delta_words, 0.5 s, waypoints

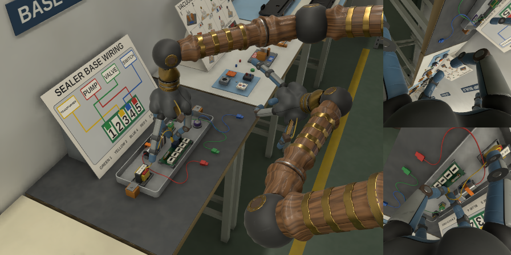R -67 797 915, 1 100 -1, -89 1 46, 2, tips 0 -12 178, 120 0 176, 0 11 178, -122 0 175. L 232 762 1019, -52 53 67, -79 0 -61, 28, tips 0 23 163, 146 0 157, 0 -24 163, -146 0 157. Base. Camera 873, -1 64 77, 100 1 0

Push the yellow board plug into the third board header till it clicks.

R right 18 down 22 near 10 tipnear 2 tipright 1 close 2t500520487i500500500m500473481r494500495 L left 1 up 1 tipaway 0 close 1t500500500i499500500m500500500r501500501 B500499500
